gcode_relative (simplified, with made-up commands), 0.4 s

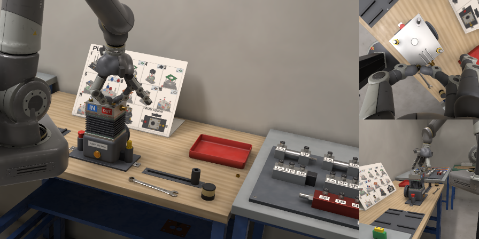R 393 212 1004, 7 15 -99, 100 -1 7, 5, tips 0 -16 158, 30 105 171, 0 13 161, -30 109 170. Base. Camera -184 -1186 1596, 47 79 -39, 88 -47 9

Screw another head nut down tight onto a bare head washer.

G91 G1 X-0.6 Y-1.2 Z-0.1 A0.2 B7.4 C-42.6 S0.0
M100 (index) 0.0 -8.6 4.0
